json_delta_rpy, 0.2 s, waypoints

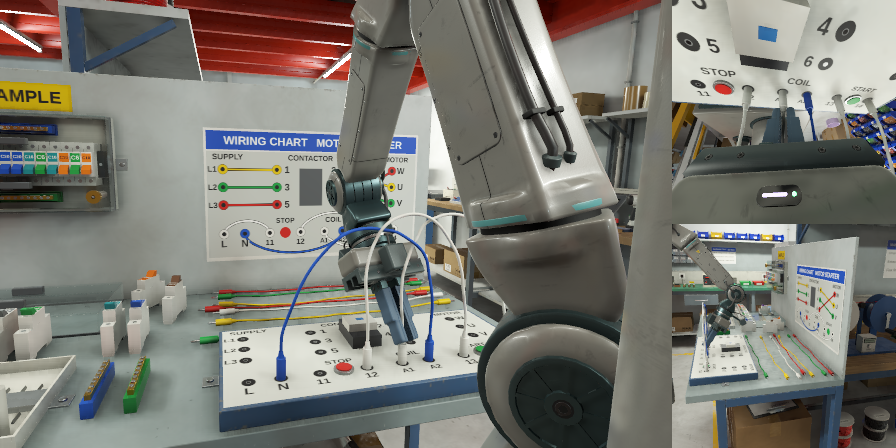R 305 -29 69, -55 -5 -83, 9 -100 0, 8. Base. Camera -118 289 292, 88 -45 -14, -45 -89 2

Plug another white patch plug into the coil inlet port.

{"arm": {"position": {"x": 0.0, "y": 0.1, "z": 0.9}, "rotation": {"roll": 0.0, "pitch": -0.4, "yaw": 0.0}, "grip": 0.08}}
